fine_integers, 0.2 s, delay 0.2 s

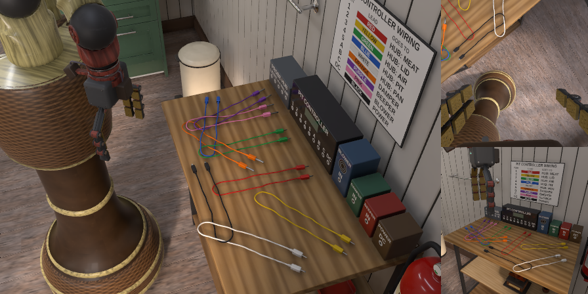R 455 -276 386, 0 0 -100, 0 -100 0, 132. Base. Camera 913 -896 1088, -24 66 -71, 95 31 -3
45545,-27611,38575,31409,1,1,13199,0,0,0

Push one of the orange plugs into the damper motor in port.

45709,-27767,38425,31421,1,-35,13199,3758,-5576,1322
